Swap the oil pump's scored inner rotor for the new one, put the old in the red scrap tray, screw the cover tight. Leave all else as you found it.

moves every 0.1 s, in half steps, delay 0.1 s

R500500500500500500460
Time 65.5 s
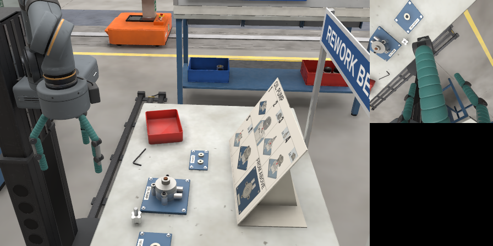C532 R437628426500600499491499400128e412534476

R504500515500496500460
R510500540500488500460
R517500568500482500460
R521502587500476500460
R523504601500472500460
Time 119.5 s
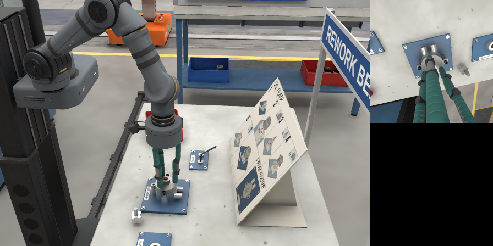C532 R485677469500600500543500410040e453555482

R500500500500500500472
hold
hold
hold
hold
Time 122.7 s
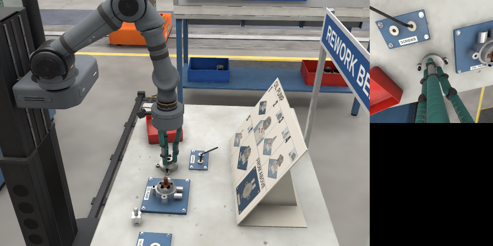C532 R486686506500600500543500410025e464558506

hold
hold
hold
hold
hold
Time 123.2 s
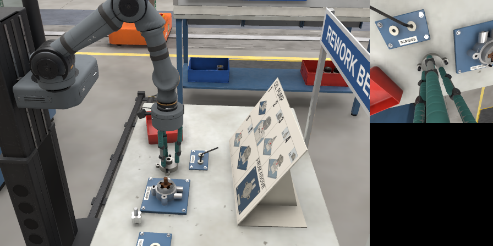C532 R486687506500600500543500410040e464558506

R500490500
R500474500
R500454491
R500436478
R501434452500500500488
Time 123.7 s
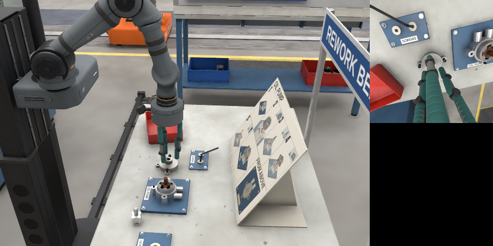C532 R486681505500600500543500410040e461554506

R500446420
R500464398
R499482389
R499498394
R500510407
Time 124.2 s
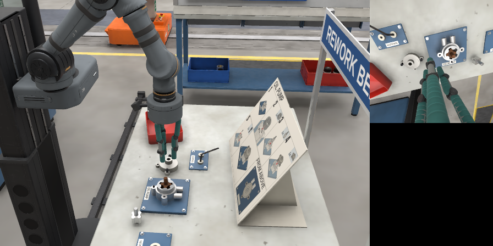C532 R485668483500600500543500410028e451547492

R499524436
R499538469
R500542491e512532488
R500534500
R500522500498500499472
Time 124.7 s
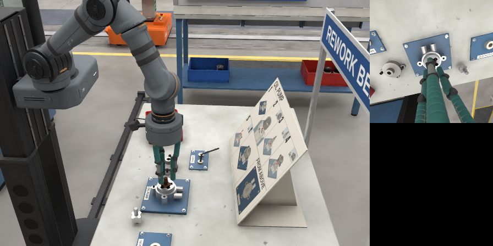C532 R485675469500600500543500409028e453555482

hold
hold
hold
hold
hold
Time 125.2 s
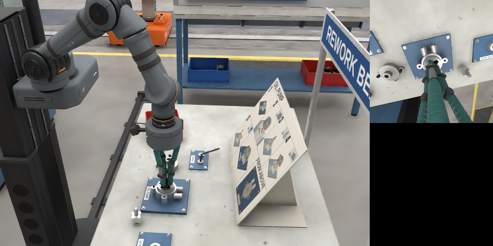C532 R485678469500600499543500410012e454557482

hold
hold
hold
hold
R500494500
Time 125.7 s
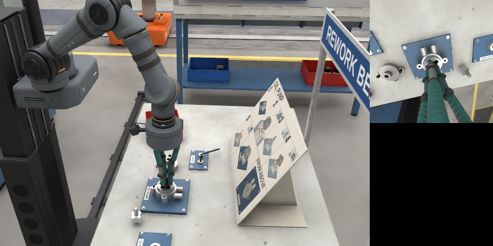C532 R485678469500600499543500409011e454557482

R500486500
R500474500
R499464502
R498450519
R496444540
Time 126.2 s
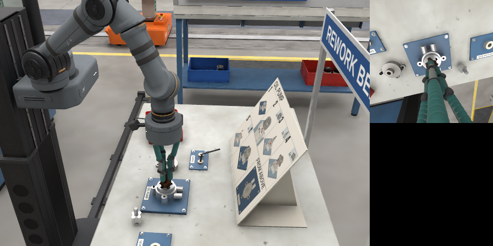C532 R485673469500600499543499410011e451553483

R494462573
R492486600
R492498611
R492498611
R492498611
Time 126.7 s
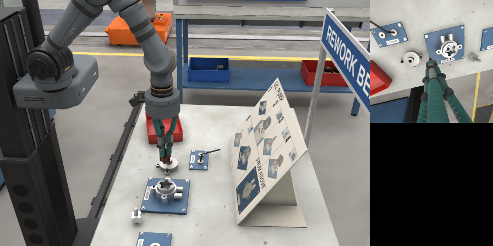C532 R484665490500600499542499409011e449544497

R492500611
R489500612e505496564
R491500613e501498564
R492498611
R492498611
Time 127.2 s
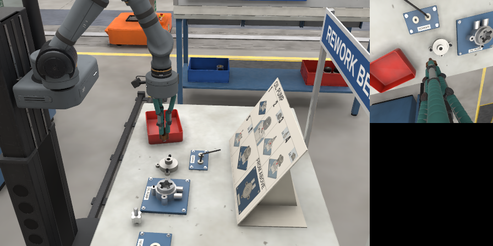C532 R481665521500600499543499409011e450542516

R492500611
R492502611
R492504605
R493508594500500500500
R496522569
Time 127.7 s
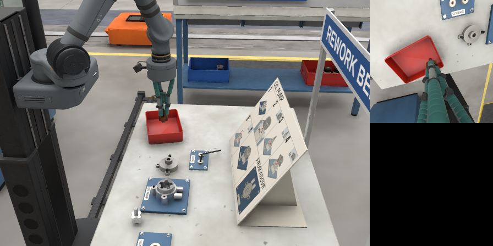C532 R479665552500600499542499409011e452542535

R497532543
R500522520
hold
R498500499
hold
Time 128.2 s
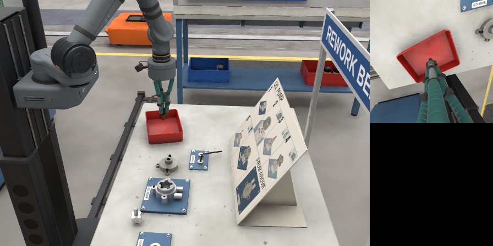C532 R478670563500600499542499409011e455546544

R500502500
R501518498
R501534498
R501538498502500501500
R500534500
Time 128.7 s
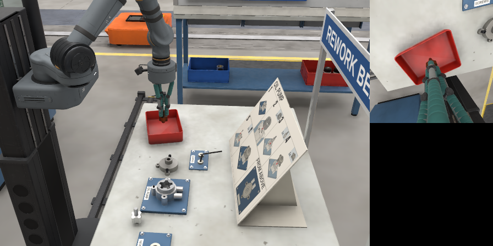C532 R478675563500600499542499409011e457549546

R500528500
R500522500
R500516500
R500512500
hold
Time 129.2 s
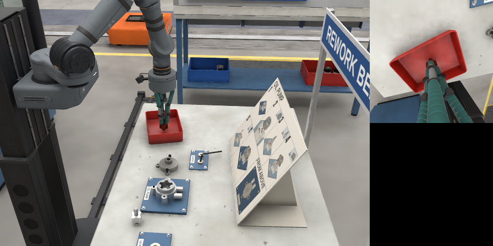C532 R478682563499600500543500410011e460555548

hold
R500502500500500500519e495504496
R500498500500500500523e493502492
R500482500
R499460497
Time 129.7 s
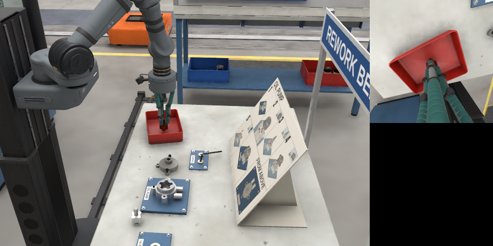C532 R478683562500600500542500409017e460555548

R499440479
R496430456
R491448421
R488472390
R487488379
